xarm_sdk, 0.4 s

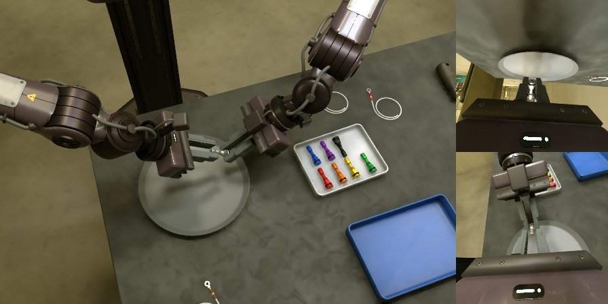R 446 35 99, -1 74 -67, 99 -9 -11, 17. L 446 75 69, 0 -76 -65, 100 0 0, 15. Base. Camera 837 -70 824, -45 17 -88, 32 95 1
right.set_servo_cartesian([446.1, 34.6, 98.9, -170.7, -47.0, 78.1])
right.set_gripper_position(131)
left.set_servo_cartesian([445.8, 74.7, 68.5, -179.7, 49.8, 90.3])
left.set_gripper_position(113)
base.move(0.0, 0.0, 0.0)

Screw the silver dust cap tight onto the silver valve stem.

right.set_servo_cartesian([446.0, 35.0, 98.8, -217.3, -31.6, 146.4])
left.set_servo_cartesian([445.9, 74.7, 68.5, -179.7, 49.8, 90.3])
left.set_gripper_position(0)
base.move(0.1, 0.0, 0.0)
